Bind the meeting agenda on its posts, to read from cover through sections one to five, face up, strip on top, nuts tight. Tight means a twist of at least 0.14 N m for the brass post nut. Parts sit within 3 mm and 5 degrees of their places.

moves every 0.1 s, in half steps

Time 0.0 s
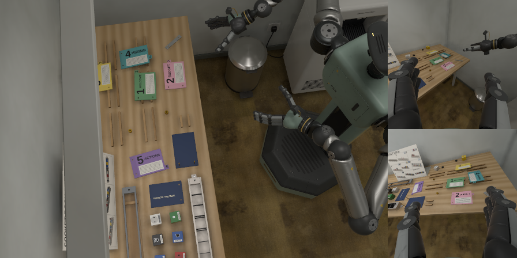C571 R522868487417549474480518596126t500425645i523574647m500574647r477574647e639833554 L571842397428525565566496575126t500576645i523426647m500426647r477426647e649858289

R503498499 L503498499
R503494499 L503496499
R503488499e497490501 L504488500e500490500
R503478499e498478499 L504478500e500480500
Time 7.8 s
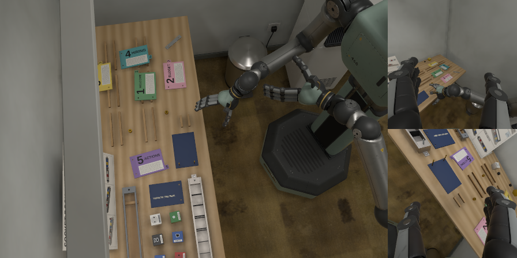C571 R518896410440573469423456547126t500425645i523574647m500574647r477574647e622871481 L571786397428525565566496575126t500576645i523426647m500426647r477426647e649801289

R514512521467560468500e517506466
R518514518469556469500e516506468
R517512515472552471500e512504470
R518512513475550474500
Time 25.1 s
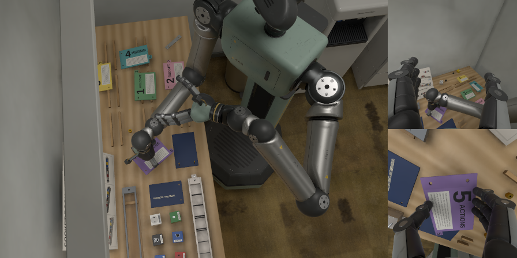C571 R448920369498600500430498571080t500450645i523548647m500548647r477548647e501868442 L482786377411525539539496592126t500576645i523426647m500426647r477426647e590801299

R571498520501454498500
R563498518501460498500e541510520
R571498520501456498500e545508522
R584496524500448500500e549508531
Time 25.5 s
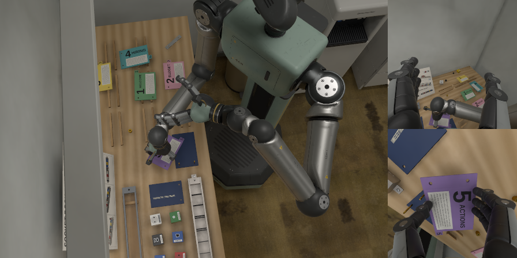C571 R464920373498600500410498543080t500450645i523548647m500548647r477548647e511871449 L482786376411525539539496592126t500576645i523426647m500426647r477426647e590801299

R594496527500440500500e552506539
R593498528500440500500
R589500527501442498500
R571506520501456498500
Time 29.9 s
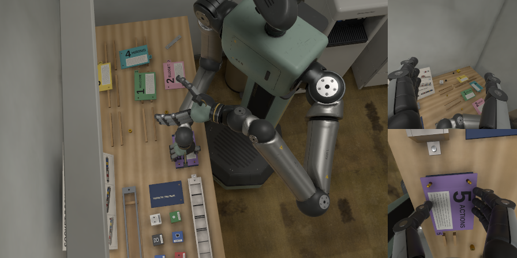C571 R487930375498600499401498488080t500450645i523548647m500548647r477548647e517872458 L482786376411525539539496592126t500576645i523426647m500426647r477426647e590801299

R499524502
R499518502
R502512501
R501506503
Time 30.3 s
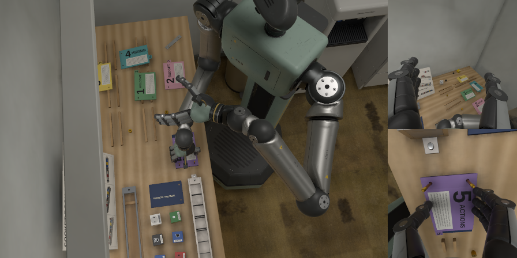C571 R487935375498600499401498488080t500450645i523548647m500548647r477548647e516872459 L482786376411525539539496592126t500576645i523426647m500426647r477426647e590801299

R501500503
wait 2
Rt500516499r500491500
Rt500510500i500496500m500496500r500496500
Rt500499500i500503500m500503500r500503500
Rt500492500i500509500m500509500r500509500
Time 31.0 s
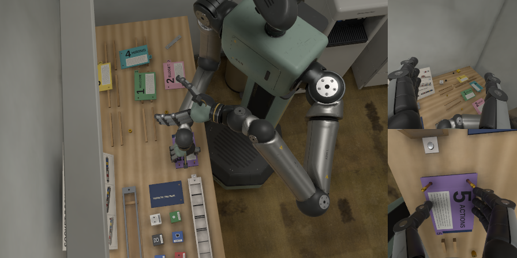C571 R487935375498600499401498488080t500451645i523548647m500548647r477548647e516872459 L482786376411525539539496592126t500576645i523426647m500426647r477426647e590801299

Rt500490500i500510500m500510500r500509500
Ri500507500m500507500
hold
hold
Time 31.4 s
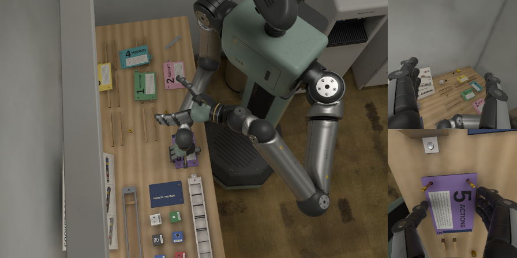C571 R487935375498600499401498488097t500442646i523557647m500557647r477556647e516872459 L482786376411525539539496592126t500576645i523426647m500426647r477426647e590801299

Rt500499500
hold
Rt500499500m500501500r500502500
R500496500
R500490500t500500499m500500499r500500499
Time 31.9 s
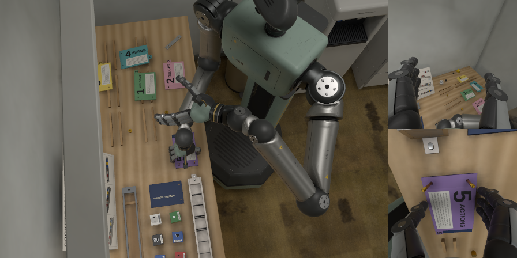C571 R487934375498600499401498488099t500441645i523557647m500558647r477558647e516872459 L482786376411525539539496592126t500576645i523426647m500426647r477426647e590801299

R501470503t500503500m500499500r500498500
R499450506500502500500t500508500i500498500m500497500r500496500
R485438513496506503500t500501500i500499499m500498500r500499500
R465440525492512507500t500504500i500499500m500497500r500497500
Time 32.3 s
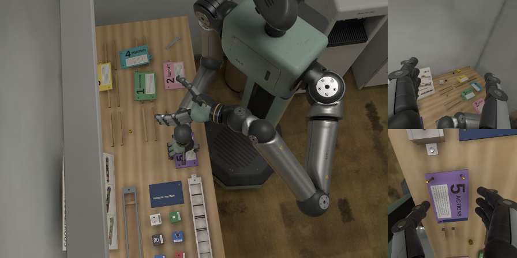C571 R484923376497600497400496491093t500445645i523556647m500555647r477555647e519872459 L482786376411525539539496592126t500576645i523426647m500426647r477426647e590801299

R437462547485524513500t500510501i500495501m500494501r500493501
R410488565479534514500t500498500i500499500m500501500r500501500
R400498575477536515500i500500499
R400498580477538515500i500502499m500503499
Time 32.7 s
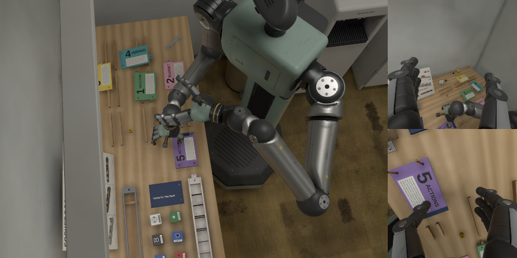C571 R465919390484597484402486517092t500445646i523554647m500555647r477555647e519872473 L482786377411525539539496592126t500576645i523426647m500426647r477426647e590801299

R410498587480536513500
R420498594486534511500
R428500600489536508500e543492517
R436500602493534505500e541494498
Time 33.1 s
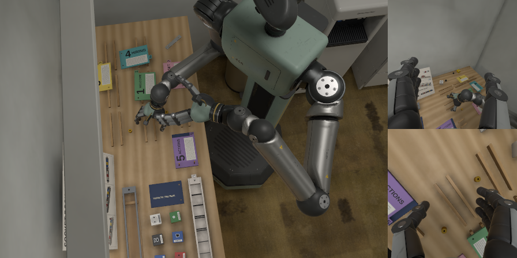C571 R447919410472594480412483544094t500444645i523555646m500555646r477556647e529870480 L482786377411525539539496592126t500576645i523426647m500426647r477426647e590801299

R442500603498532504500
R448500604501530503500
R461500588501524503500
R469500576502522501500
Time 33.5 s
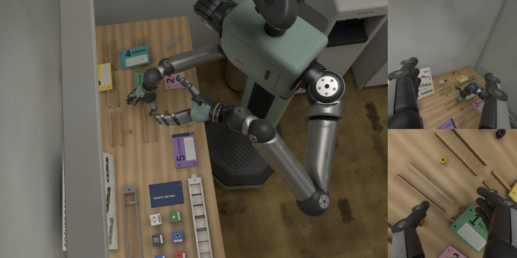C571 R436919431467593486423482561094t500443645i523555646m500555646r477556647e537869474 L482786377411525539539496592126t500576645i523426647m500426647r477426647e590801299

R467500584503524499500
R462500599504526497500
R457500608503530495500e467510454
R456500612502532492500e444512450
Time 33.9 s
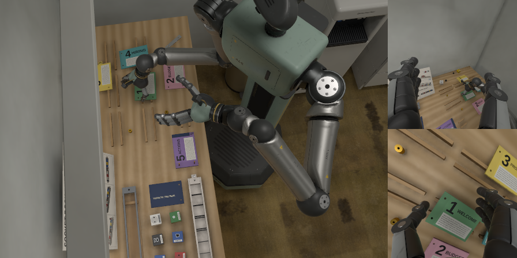C571 R427919454468594494437483576094t500443645i523555646m500555646r477556647e535870464 L482786376411525539539496592126t500576645i523426647m500426647r477426647e590801299

R456500621501534485500e421510443
R460500616499534479500
R462500617499536470500
R464502618501538462500
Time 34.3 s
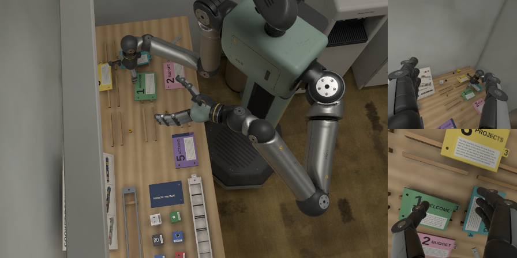C571 R418920480485599499458494591094t500443645i523555646m500555646r477556647e515872453 L482786376411525539539496592126t500576645i523426647m500426647r477426647e590801299

R464500621502538456500
R470502615504536455500
R480512580504526469500
R492520547503516481500
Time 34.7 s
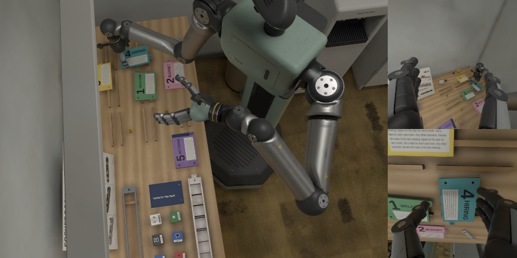C571 R413922501512599500481502598095t500443645i523555646m500555646r477556647e491868468 L481786377411525539539496592126t500576645i523426647m500426647r477426647e590801299

R501514516502506492500
hold
R503498499
hold
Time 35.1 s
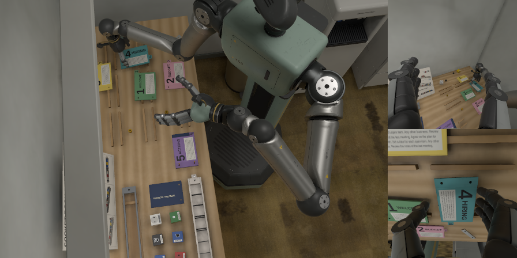C571 R413923502514599501482502598095t500443645i523555646m500555646r477556647e489867471 L482786377411525539539496592126t500576645i523426647m500426647r477426647e590801299

hold
hold
R511510505503502504500
R521522512504502504500
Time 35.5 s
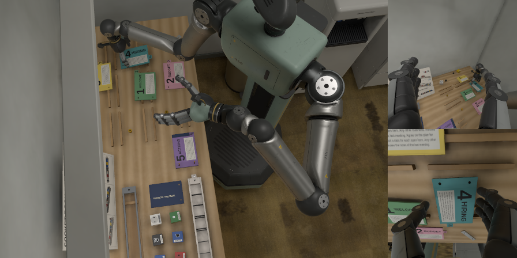C571 R414926503513599502483500598095t500443645i523555646m500555646r477556647e490868471 L481786377411525539539496592126t500576645i523426647m500426647r477426647e590801299

R522524513504502504500
R519522512504504504500
R513518506
R508516502
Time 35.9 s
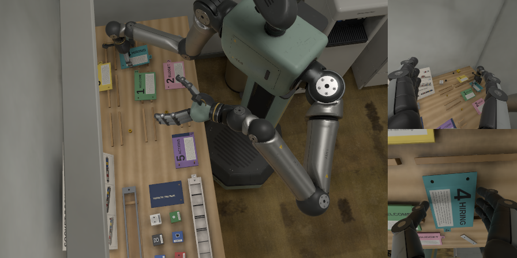C571 R417930505511599505484497599095t500443645i523555646m500555646r477556647e495869473 L482786377411525539539496592126t500576645i523426647m500426647r477426647e590801299

R503514499
R503512499
R504506502
hold
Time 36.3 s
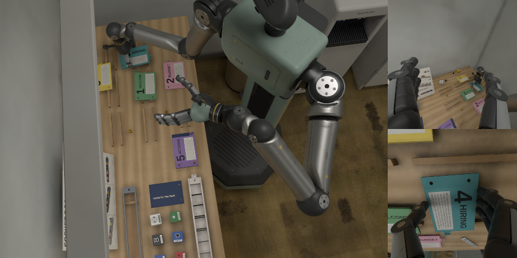C571 R417932505511599504484497599096t500442645i523555646m500556646r477556646e495869474 L482786377411525539539496592126t500576645i523426647m500426647r477426647e590801299

Rr500499500
hold
Rt500503500i500499500m500499500
R503502499t500507500
R503500499t500511500
Rt500512500
hold
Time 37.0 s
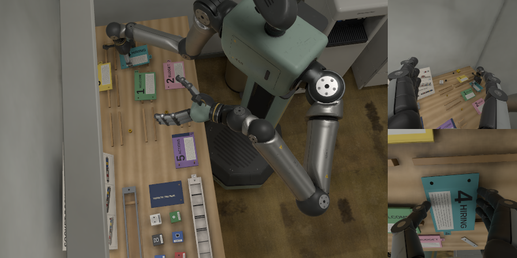C571 R417932505511599504484497599090t500448645i523555646m500556646r477556646e495869473 L482786377411525539539496592126t500576645i523426647m500426647r477426647e590801299

R504500502t500509500
hold
R503500499t500502500
R503498499t500500501i500495501m500495501r500496501
Rt500504501i500494501m500493501r500494501
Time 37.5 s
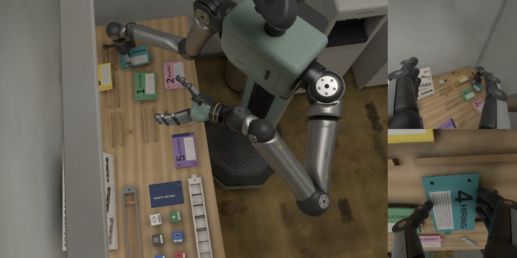C571 R417932505511599504485497599086t500452645i523554646m500555646r477555646e495869473 L481786377411525539539496592126t500576645i523426647m500426647r477426647e590801299

Rt500505501i500493501m500493501r500493501
Rt500507500i500494500m500494500r500494500
R502498501t500507500r500495500
Rt500508500i500495500m500495500r500496500
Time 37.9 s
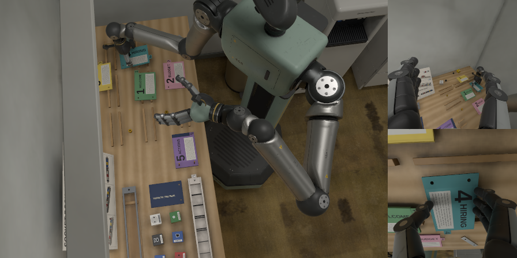C571 R417931505511599505484497599080t500452645i523550647m500550647r477550647e495869473 L481786377411525539539496592126t500576645i523426647m500426647r477426647e590801299

Rt500509500r500496500
Rt500510499i500495500m500495500r500496500
R503496499t500511499i500494500m500494500r500495500
R502492501t500512499
R502488501t500513499i500493500m500493500r500494500
R500482500t500514499
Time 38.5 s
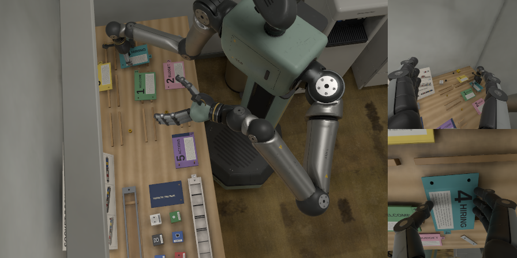C571 R417930505511599505484497599080t500452645i523550647m500550647r477550647e495869473 L481786377411525539539496592126t500576645i523426647m500426647r477426647e590801299

R500476500
R498468499
R498462499
R496456498
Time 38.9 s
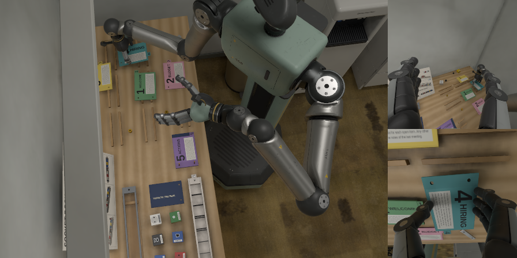C571 R416923505511599504484497599080t500452645i523550647m500550647r477550647e494869472 L481786377411525539539496592126t500576645i523426647m500426647r477426647e590801299

R497456501
R500470500
hold
hold
hold
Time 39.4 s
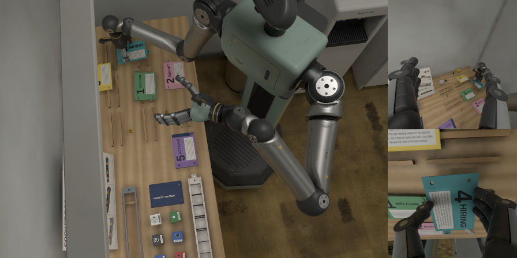C571 R415918504511599504484497599080t500452645i523550647m500550647r477550647e493869470 L481786377411525539539496592126t500576645i523426647m500426647r477426647e590801299

R502498501
hold
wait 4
Re511502510
R504498500
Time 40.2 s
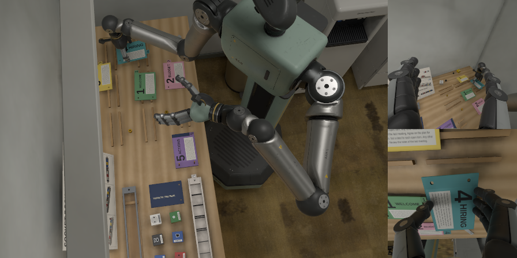C571 R415919504511599505484497599080t500452645i523550647m500550647r477550647e494869471 L481786377411525539539496592126t500576645i523426647m500426647r477426647e590801299

Re512502517
hold
Re506498519
Re505498522
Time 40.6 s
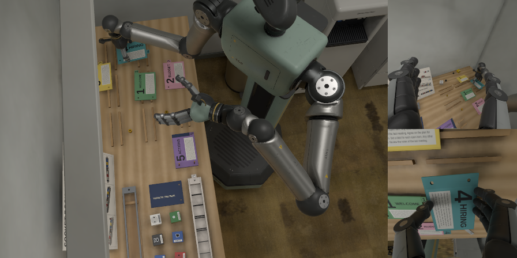C571 R415918504511599505484497599080t500452645i523550647m500550647r477550647e496869475 L481786377411525539539496592126t500576645i523426647m500426647r477426647e590801299

R504498500e504498520
R511496479499492502500e511502505
R516494450497482501500
R525492419497472501500
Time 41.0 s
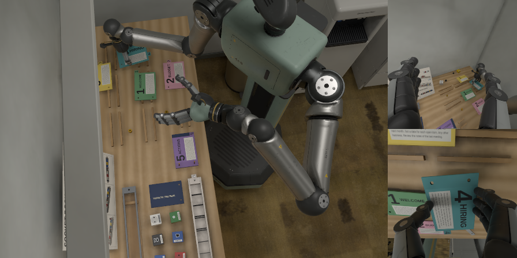C571 R418918497510599504475498597080t500452645i523550647m500550647r477550647e499870476 L481786377411525539539496592126t500576645i523426647m500426647r477426647e590801299

R534490396495464502500
R538492387495460502500
R537492385495460502500
R540494384495462502500
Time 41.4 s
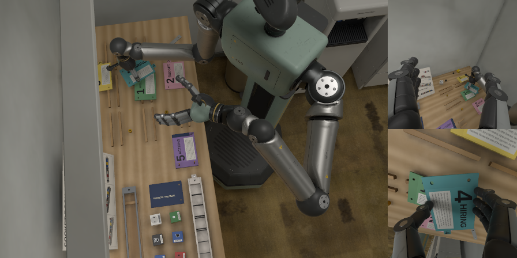C571 R426917471508600504447500585080t500452645i523550647m500550647r477550647e509872470 L482786377411525539539496592126t500576645i523426647m500426647r477426647e590801299

R541496386495464502500
R541496382495466502500
R542496385495468502500
R541498395495470502500
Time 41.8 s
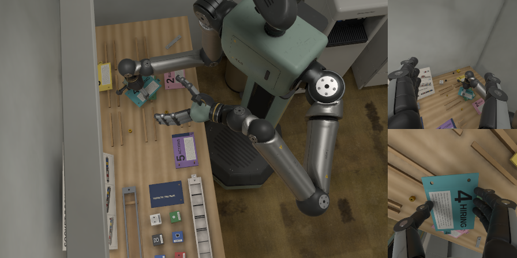C571 R435917446505600503427502568080t500452645i523550647m500550647r477550647e517872467 L482786377411525539539496592126t500576645i523426647m500426647r477426647e590801299

R536498410496474503500
R531498419497476501500
R532498422497478501500
R540498410497474501500
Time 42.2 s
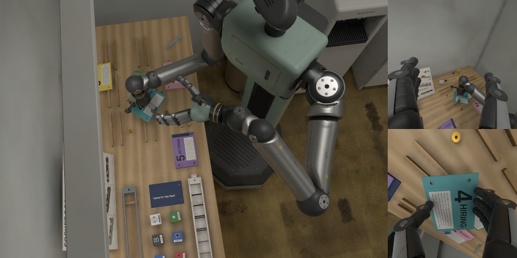C571 R442917427504600503416502554080t500452645i523550647m500550647r477550647e519872466 L482786377411525539539496592126t500576645i523426647m500426647r477426647e590801299

R549498402496470503500
R560498393496466503500
R566498399496464503500
R577498404496464503500
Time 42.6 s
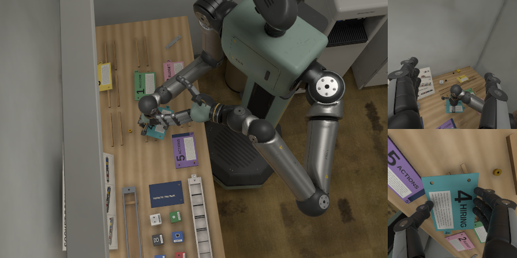C571 R456918404502600502404501529080t500452645i523550647m500550647r477550647e519872464 L482786376411525539539496592126t500576645i523426647m500426647r477426647e590801299

R583498414496464503500e507500486
R594496419496462503500
R596496427497462501500
R591498438497466501500
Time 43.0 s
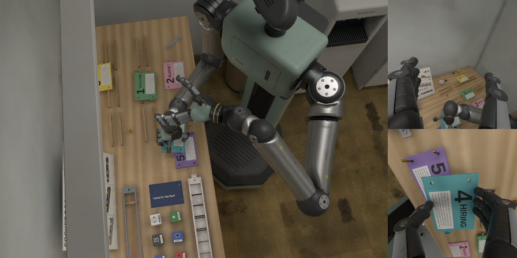C571 R476918386500600501400500501080t500452645i523550647m500550647r477550647e519872463 L482786377411525539539496592126t500576645i523426647m500426647r477426647e590801299

R581500449497470501500
R557512466499480502500
R529522483500490500500
R509518496498496499500
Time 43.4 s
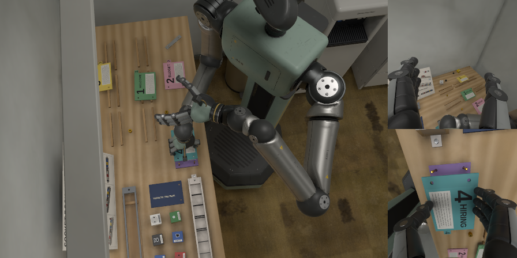C571 R487921379499600501401499488080t500452645i523550647m500550647r477550647e518872462 L482786376411525539539496592126t500576645i523426647m500426647r477426647e590801299

hold
hold
hold
hold
hold
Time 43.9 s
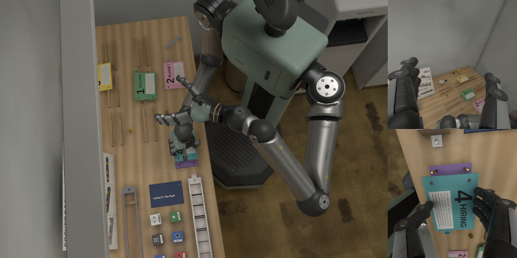C571 R487922379499600500401499488080t500452645i523550647m500550647r477550647e518872462 L482786376411525539539496592126t500576645i523426647m500426647r477426647e590801299

hold
R499498502
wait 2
R503500490
R504504479
R503506481
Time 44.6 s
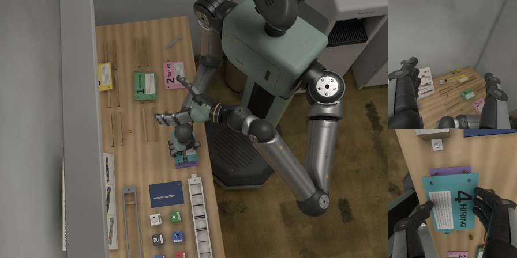C571 R487922377499600500401499488080t500452645i523550647m500550647r477550647e517872460 L482786377411525539539496592126t500576645i523426647m500426647r477426647e590801299

R504504487
R503502495
hold
R501498503
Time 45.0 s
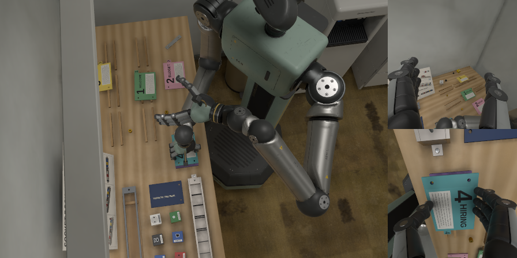C571 R487923375499600500401499488080t500452645i523550647m500550647r477550647e517872459 L482786376411525539539496592126t500576645i523426647m500426647r477426647e590801299

hold
hold
R499502502
R500506500
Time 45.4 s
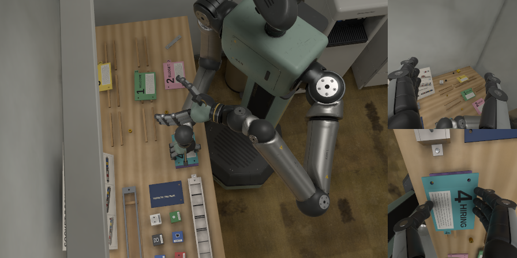C571 R487924375499600500401499488080t500452645i523550647m500550647r477550647e517872459 L482786376411525539539496592126t500576645i523426647m500426647r477426647e590801299

R502508501
R501508503
hold
hold
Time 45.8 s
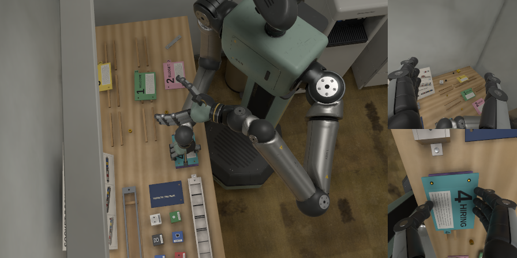C571 R487925375499600500401499488080t500452645i523550647m500550647r477550647e516872459 L482786376411525539539496592126t500576645i523426647m500426647r477426647e590801299

hold
R502502501
R502506501
R501506503502498501500
R499506502
